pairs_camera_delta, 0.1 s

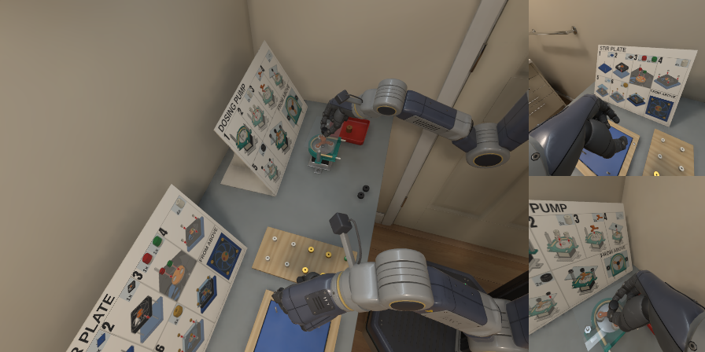R 182 -140 935, -34 63 69, -23 -77 59, 7, tips 15 31 124, 16 60 126, 6 45 63, -10 42 56, -22 41 51. L 52 214 605, -14 18 97, 88 -42 21, 15, tips 15 -26 124, 15 -68 125, 6 -43 74, -10 -40 66, -21 -39 59. Base. Camera 1635, -9 -59 -81

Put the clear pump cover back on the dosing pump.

R: position x=+0 y=+2 z=+2 rotation rx=+0.4 ry=-0.5 rz=-1.0 grip=-7 thumb thumb_x=+1 thumb_y=+13 thumb_z=-4 index index_x=+1 index_y=-11 index_z=-4 middle middle_x=+0 middle_y=+0 middle_z=+0 ring ring_x=+0 ring_y=+0 ring_z=+0 little little_x=+1 little_y=-1 little_z=+1 | L: position x=+0 y=+0 z=+0 grip=-1 thumb thumb_x=+0 thumb_y=+0 thumb_z=+0 index index_x=+0 index_y=+1 index_z=+0 middle middle_x=+0 middle_y=+0 middle_z=+0 ring ring_x=+0 ring_y=+0 ring_z=+0 little little_x=+0 little_y=+0 little_z=+0 | base forward=+0 left=+0 turn_left=+0.0
